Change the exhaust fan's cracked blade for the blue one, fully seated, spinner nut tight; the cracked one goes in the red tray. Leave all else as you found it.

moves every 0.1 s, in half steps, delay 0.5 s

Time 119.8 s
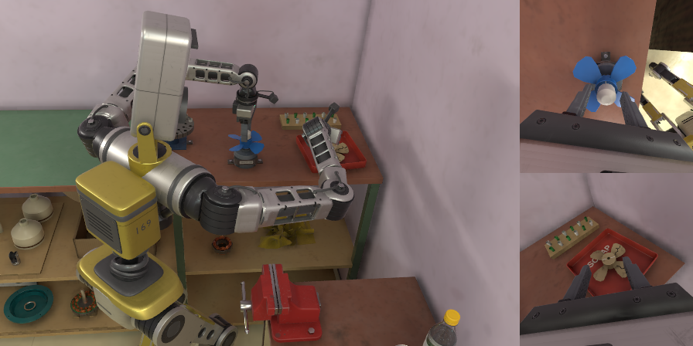C537 R569721597534557575591500458058e556696484 L499723595500600500495500400053e427665594

L500500500500390500500
L500500500500396500460
L500500500500436500460
L500500498500478500460
L500500500500496500490
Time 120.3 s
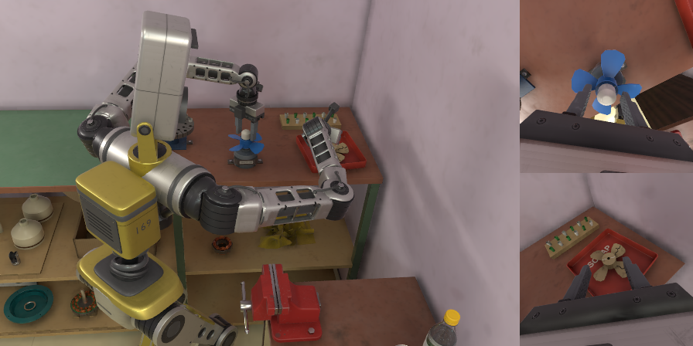C537 R569721597534557575591500458058e556696484 L499723595500600500584500445053e427662593

L500500500500500500490
L500500500500502500490
hold
L500500500500500500500
hold
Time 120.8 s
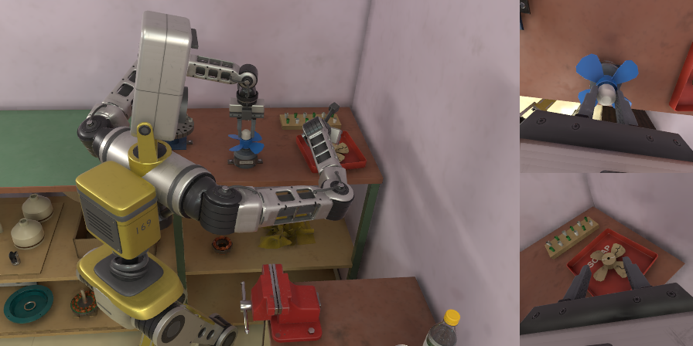C537 R569721597534557575591500458058e556696484 L499723595500600500600500502031e427659592

hold
L500500500500546500500
L500500500500592500500
L500500500500610500500
L500500500500610500500
L500500500500610500500e498506502
L498500500500610500500
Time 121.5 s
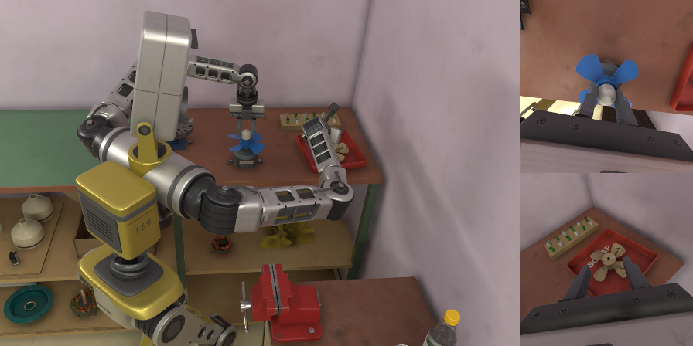C537 R569721597534557575591500458058e556696484 L499723595500600500600500498031e427660592

L498500500500612500500
L498500500500612500500
L498500500500610500500
L498500500500610500500
L498500500500610500500
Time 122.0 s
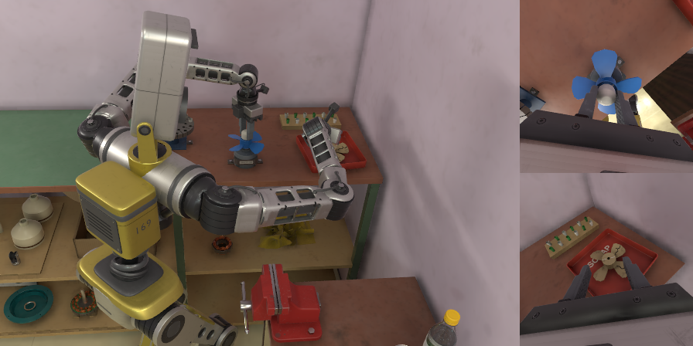C537 R569721597534557575591500458058e556696484 L499723595500600500550500414031e427663593

L498500500500610498500
L498500502500612498500e500502502
L498500502502612500500
L500500502502610498500
L500500502500610498500
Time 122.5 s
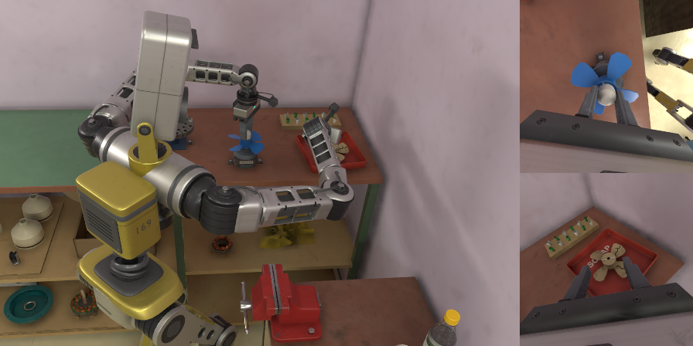C537 R569721597534557575591500458058e556696484 L499723595500600500460500408031e427666594

L500500502500610498500
L500500502500610498500
L500500502500612498500
L500500502500612498500
L500500500500612498500
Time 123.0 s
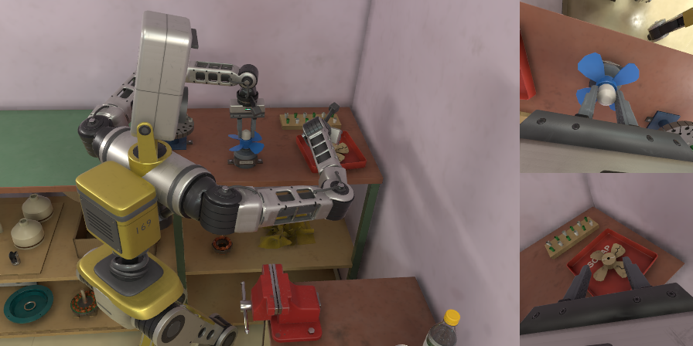C537 R569721597534557575591500458058e556696484 L499723595500600500401500487031e427668594

L498500500500606500500e500500500
L498500500500568500500
hold
hold
L500500500500504500500
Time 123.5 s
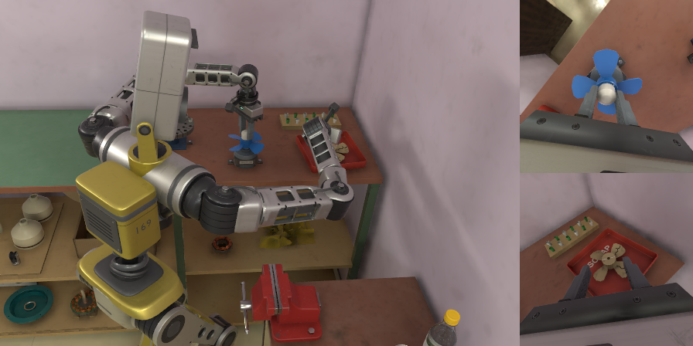C537 R569721597534557575591500458058e556696484 L499723595500600500446500584031e427671595

hold
hold
L500500500500502500529
hold
hold
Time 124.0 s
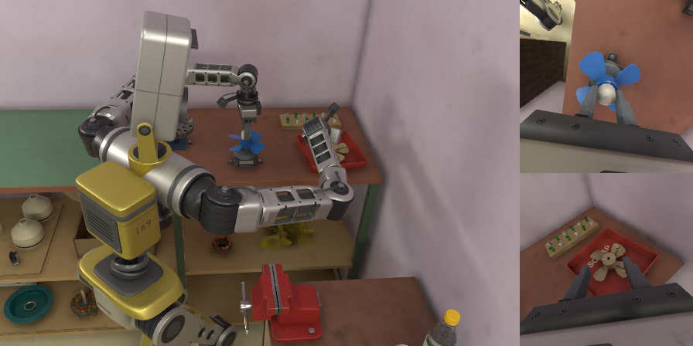C537 R569721597534557575591500458058e556696484 L499723595500600500482500598031e426671595

hold
L500494500
L500470500
L498446500502500498500
L486440506504496490500
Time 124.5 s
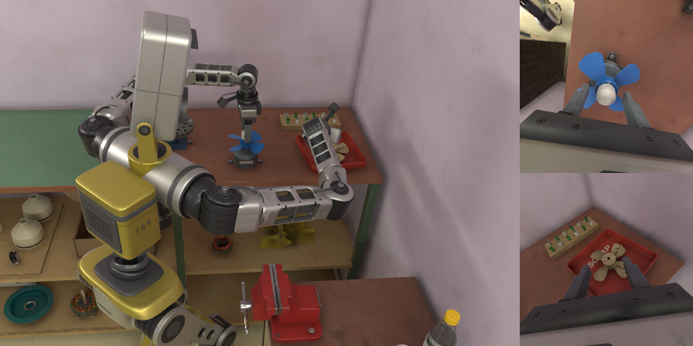C537 R569721597534557575591500458058e556696484 L499723595500600500484500599060e427671595

L470450511508490480500
L460470517511488472500
L458488517513486468500
L458496517513486468500
L456496517513486468500
L456496517511488468500
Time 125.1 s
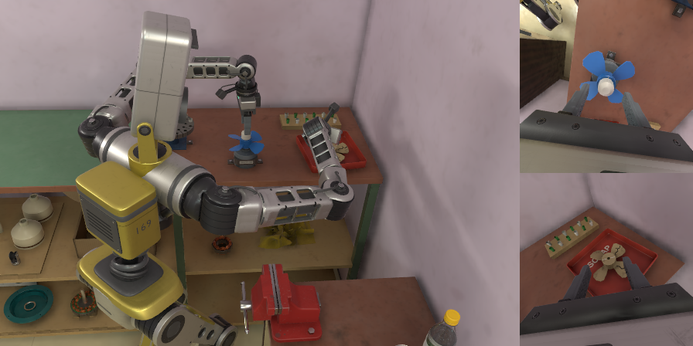C537 R569721597534557575591500458058e556696484 L498714595504600501483499599060e424667595

L456496519511488468500
L456496519513486468500
L456494517513486468500
L454494519513486468500
L456494519511488470500
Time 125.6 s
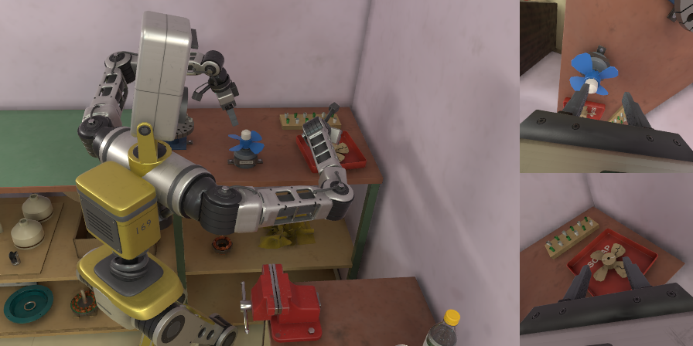C537 R569721597534557575591500458058e556696484 L486710600531594515469494595060e398669599

L462494515511490474500
L470494511509492478500
L484496506504494488500
L494500502
hold
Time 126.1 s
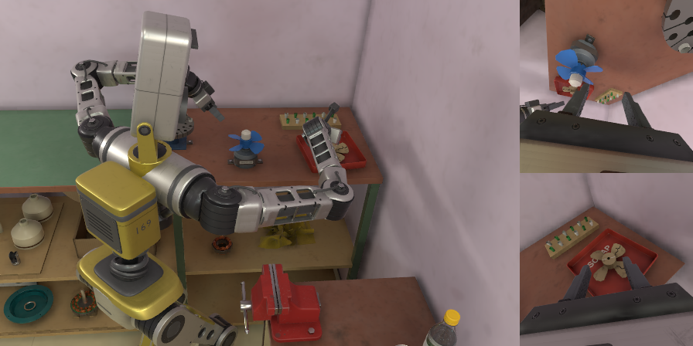C537 R569721597534557575591500458058e556696484 L474708605554578531456495590060e373676595

hold
hold
hold
hold
hold
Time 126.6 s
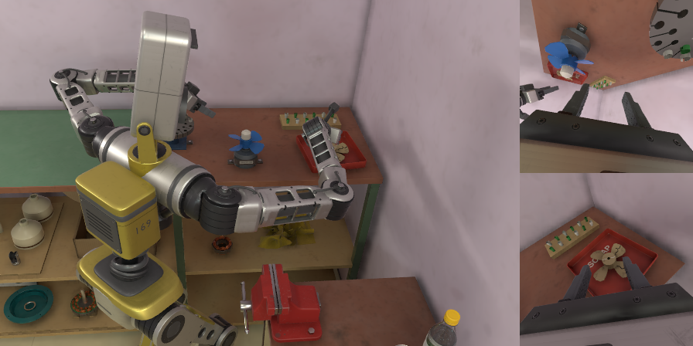C537 R569721597534557575591500458058e556696484 L467707607563567539450497586060e361679589

hold
hold
hold
hold
hold
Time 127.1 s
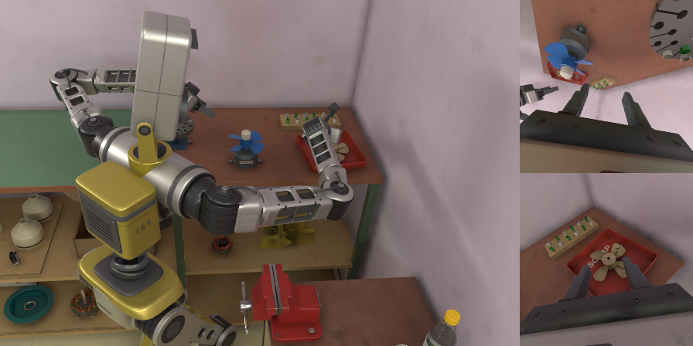C537 R569721597534557575591500458058e556696484 L467707607563567539450497586060e361679589

hold
hold
hold
hold
hold
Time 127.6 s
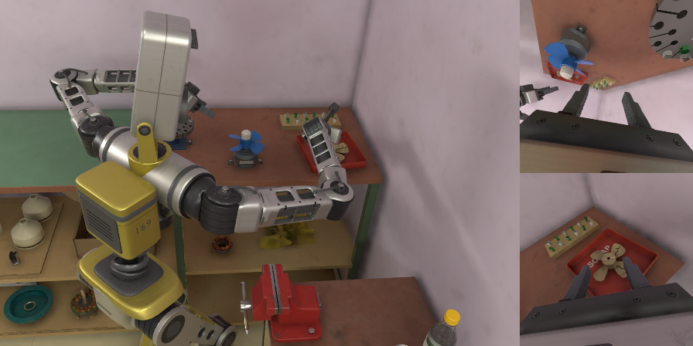C537 R569721597534557575591500458058e556696484 L467707607563567539450497586060e361679589

done
